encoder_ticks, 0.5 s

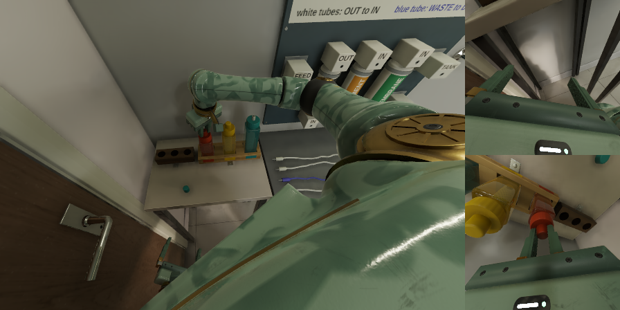R joints 62 46 -66 101 91 -101 76, 508 -241 972, 24 2 -97, -10 99 0, 21. L joints -20 9 -26 83 127 -17 22, 285 34 726, 68 -62 -39, -73 -52 -46, 110. Torso joints 400. Base. Head -39 54. Camera 102 -46 1427, 46 -37 -81, -63 -78 0
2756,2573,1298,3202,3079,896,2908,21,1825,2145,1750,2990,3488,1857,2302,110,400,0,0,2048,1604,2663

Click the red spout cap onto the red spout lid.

2766,2571,1293,3198,3102,878,2916,10,1825,2144,1751,2990,3489,1856,2301,110,400,0,0,2048,1604,2663
